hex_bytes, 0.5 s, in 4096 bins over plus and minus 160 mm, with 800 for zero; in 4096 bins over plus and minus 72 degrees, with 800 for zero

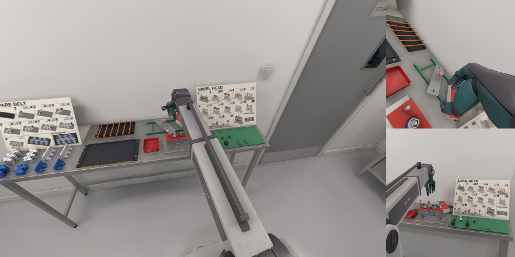R -123 597 745, -1 100 1, -46 -1 89, 39, tips 15 19 122, 21 75 123, 4 71 123, -12 74 120, -28 73 108. Base. Head -12 43. Camera 786, 0 68 73, 100 0 0

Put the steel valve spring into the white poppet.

78A4188468077F670EBCB8088667ED8007D17FB8007E07F38007E2800800800800800800800800800
